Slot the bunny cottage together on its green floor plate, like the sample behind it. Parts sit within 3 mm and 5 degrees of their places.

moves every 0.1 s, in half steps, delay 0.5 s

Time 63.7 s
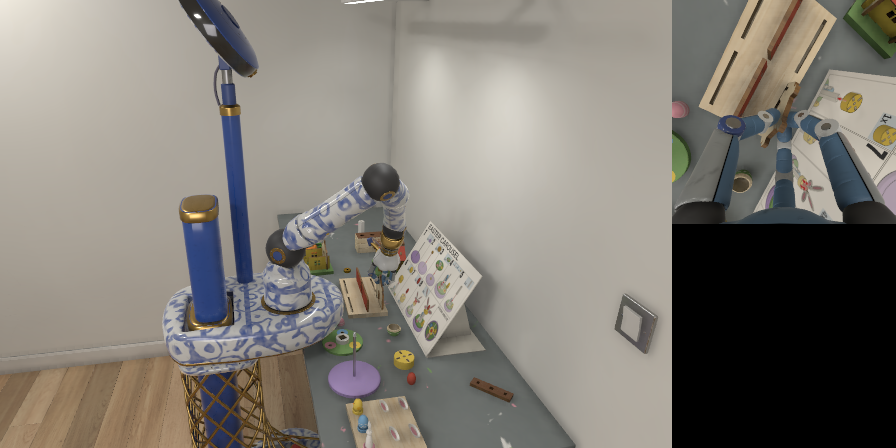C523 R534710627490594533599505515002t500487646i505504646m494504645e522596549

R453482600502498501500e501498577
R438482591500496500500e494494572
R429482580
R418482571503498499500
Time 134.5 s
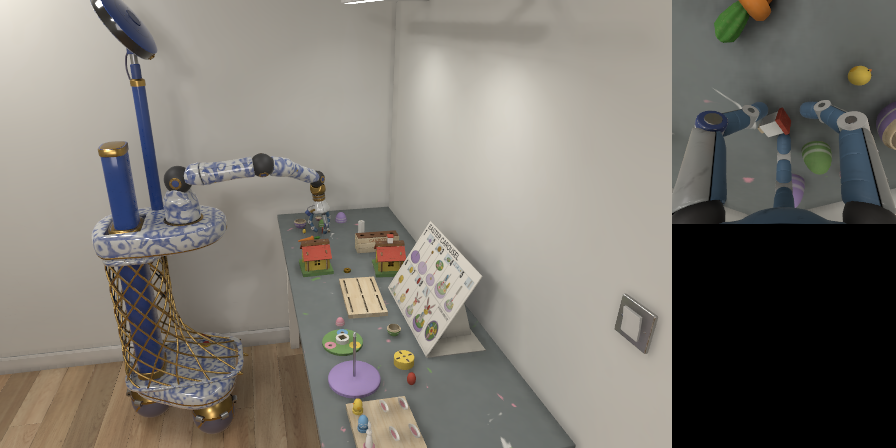C523 R479733790509600499459505591042t500471646i525515646m475515646e420639738

Rt500504500i496497500m503498500
Rt500504500i496497500m504498500
Rt500504500i496498500
Rt500502500i496498500m501500500
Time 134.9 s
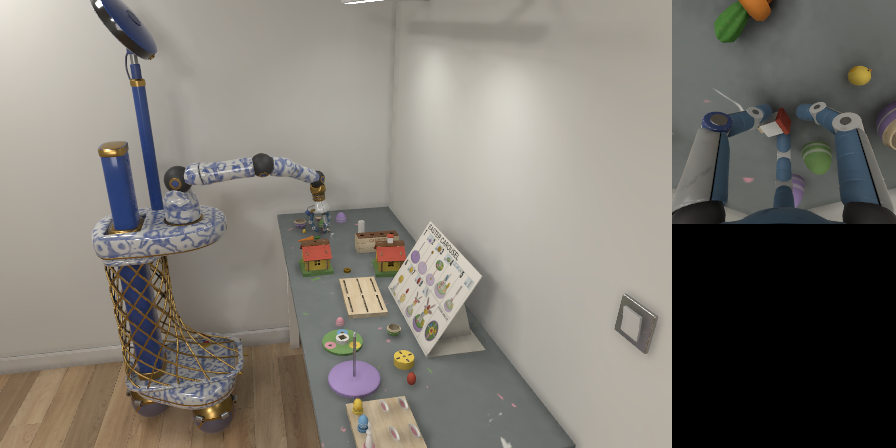C523 R479733790509600499459505591033t500476646i521512646m478512646e420639738

Rt500499500i496498500m499501500
Ri496497500
Ri496497500
Ri495497500
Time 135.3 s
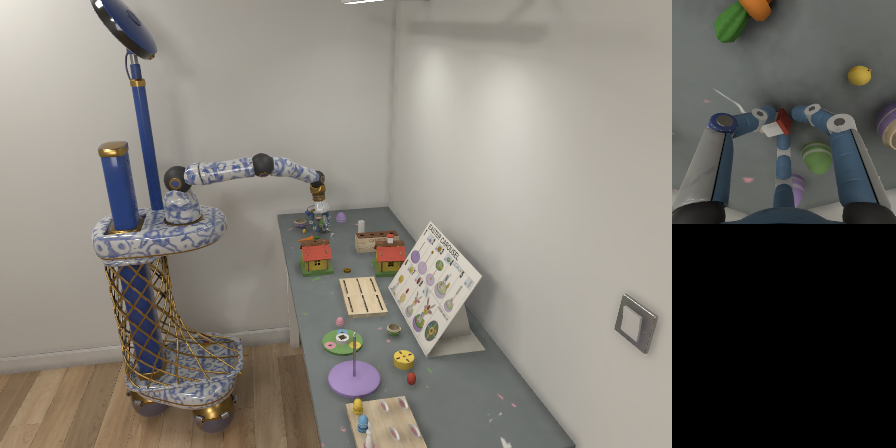C523 R479733790509600499459505591023t500481646i516509647m481510646e420639738

Ri495498500
Ri495498500
Rt500501500i498499499m501499500
Rt500505498i495497496m506496497
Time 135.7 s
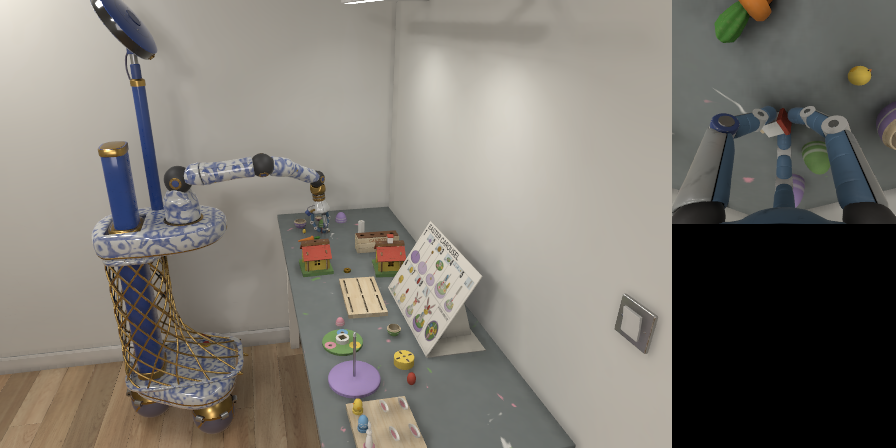C523 R479733790509600499459505591020t500481646i512507647m481511647e420639738

Rt500506498i493496495m508495497
hold
Rt500506498m507496497
Ri493496496m507496497
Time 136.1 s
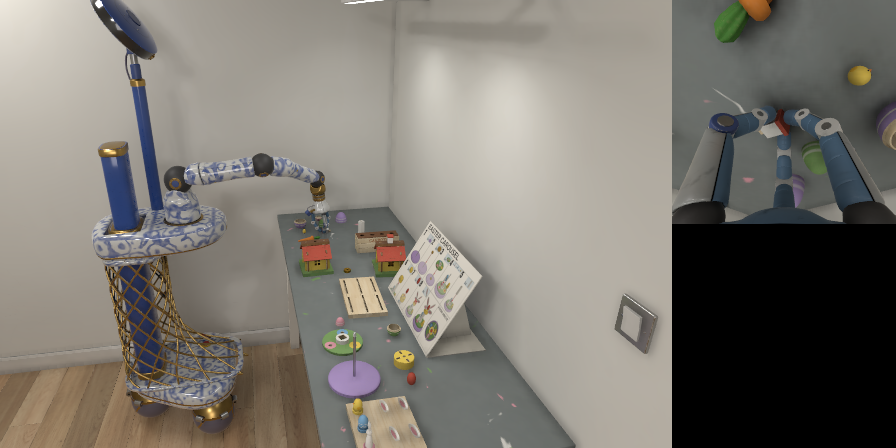C523 R479733790508600499459505591017t500481646i507504647m481511647e420639738

Rm508496497
hold
hold
R500494500t500506497i492496495m508495496
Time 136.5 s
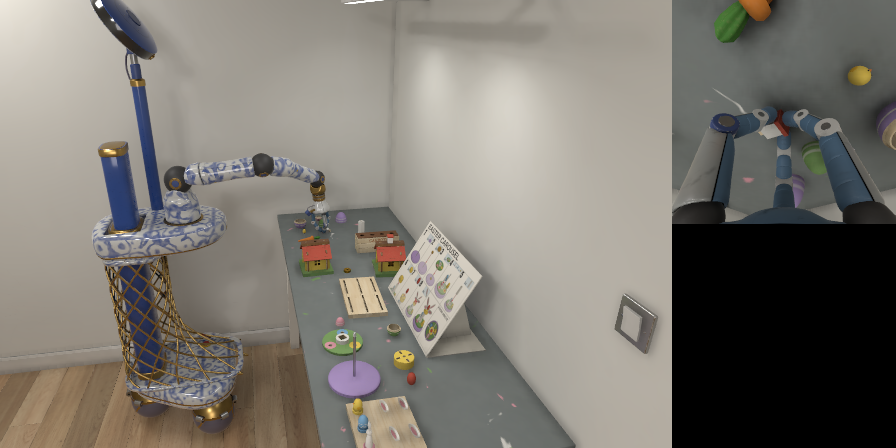C523 R479733790508600499459505591014t500482646i506503646m482510646e420639738

R500484500
R500470500i492495495
R500458500t500507497m509495496
R500452500
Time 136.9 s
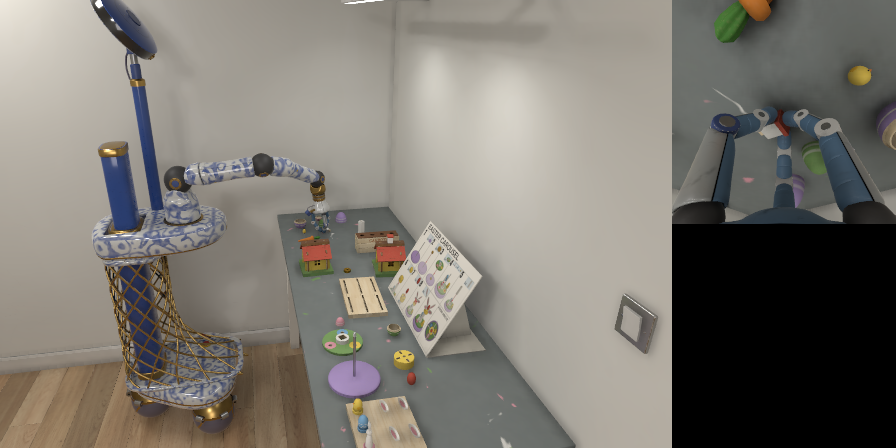C523 R479733790508600499459505591014t500482646i506503646m483511646e420639738

R498454499
R500464500502500501500i491495495m509494496e499486488
R500478500
R501490498
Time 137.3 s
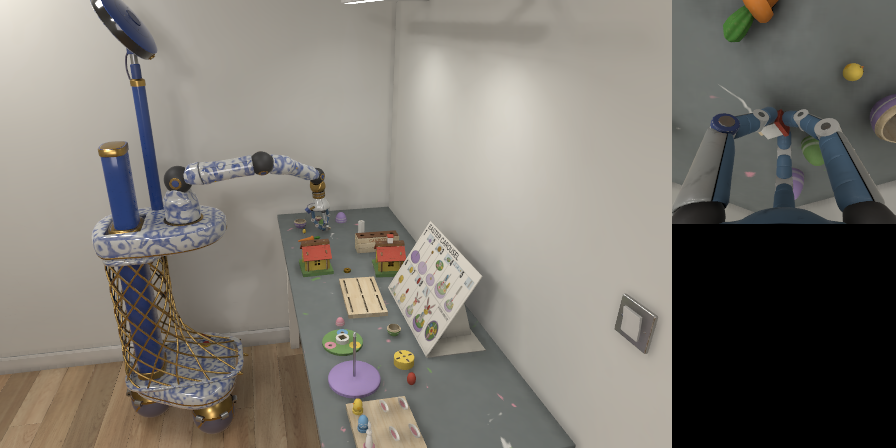C523 R479729790509600499459505591013t500483646i506503646m483510646e420637738

Ri491495494m510494495
hold
hold
hold
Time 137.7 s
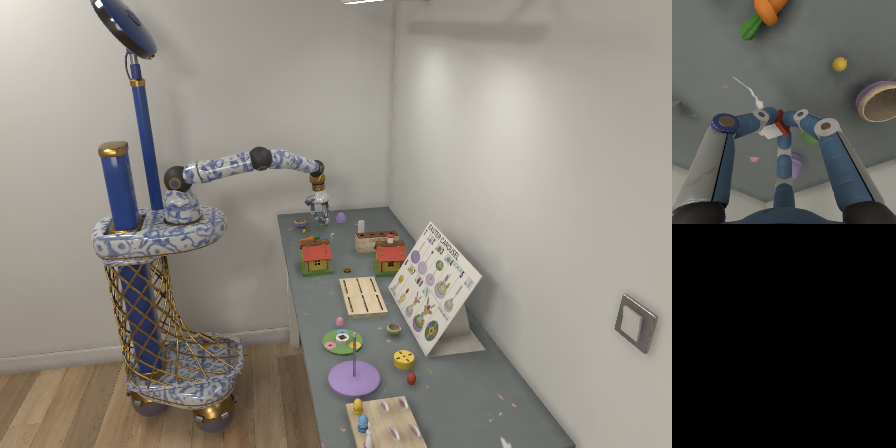C523 R479720790509600499459504591013t500483646i506503646m483510646e419632736

R500494496501504498500
R500486489503508497500
R503482477510516498500
R508482466515524496500
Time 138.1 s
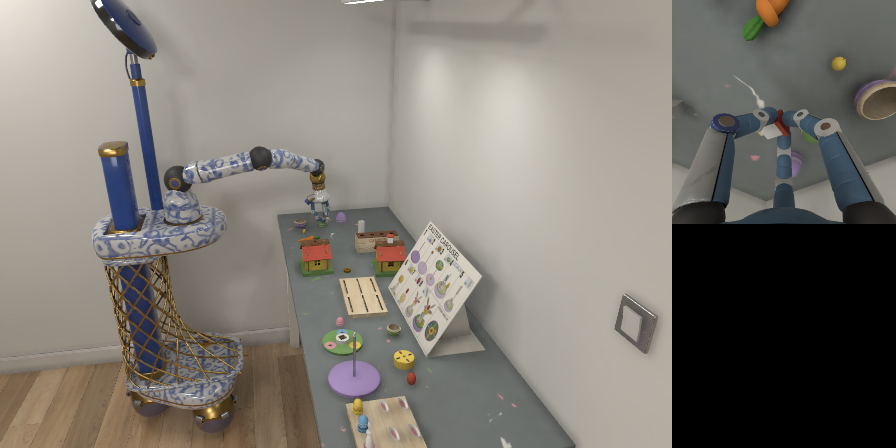C523 R479720790508600499459504591013t500483646i505503646m483510646e419632735

R510484458518530495500
R511488457518532495500
R514488454518534495500
R516488455518534495500
R518488455518532495500
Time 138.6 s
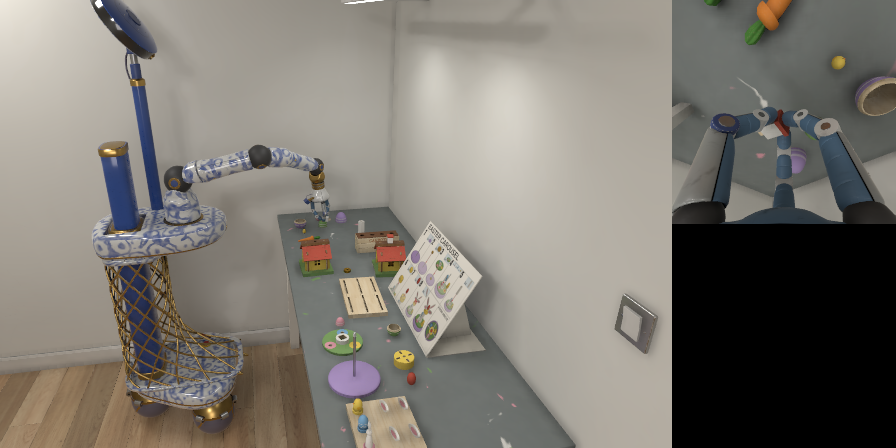C523 R479717788510599502465502594013t500483646i506503646m483510646e419629732

R519488456518532493500
R520488454518532493500e485488450
R522488455520532494500
R524488456520532494500
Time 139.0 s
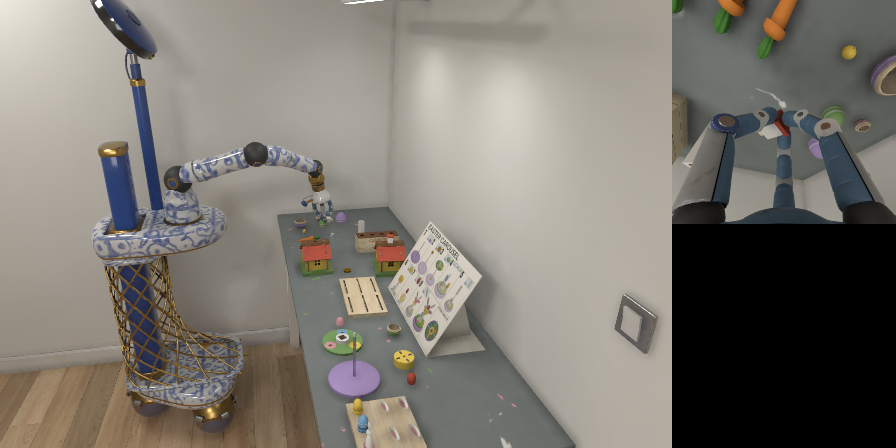C523 R482715779516598512488490599013t500483646i506503646m483510646e417623720

R524488456518534495500
R527488455518534495500
R527490455518532493500t500508496i491496495
R527488453518532493500
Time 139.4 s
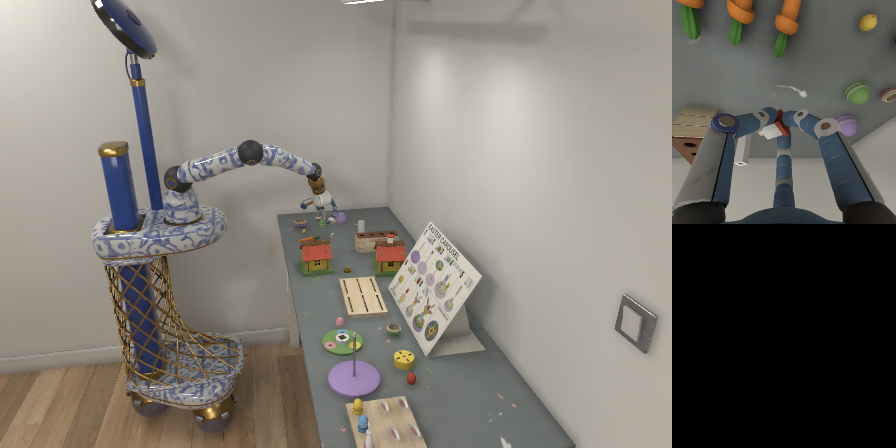C523 R486712770524595520511477597013t500483646i506503646m483510646e414619710

R528488456518532495500
R528490456518534495500
R526490457518534493500
R524488456517532492500
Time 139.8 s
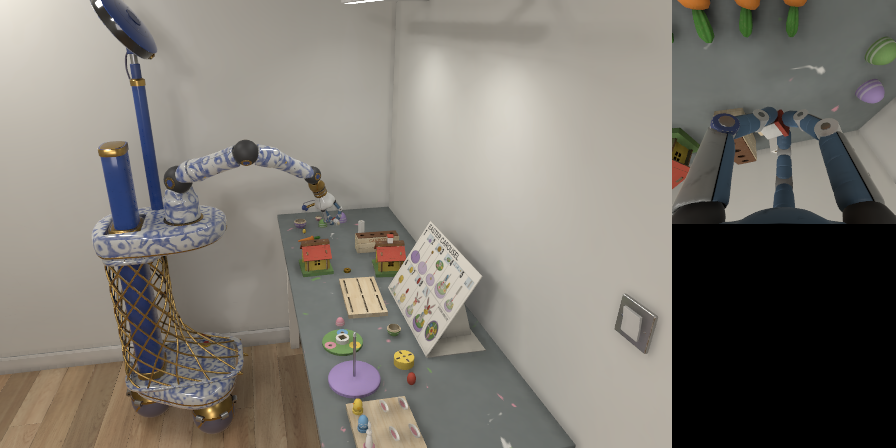C523 R492710761534590526533463587013t500483646i506503646m483510646e411617702

R524488456517532492500
R524488456518534493500
R519488456518534493500
R515490456518532493500
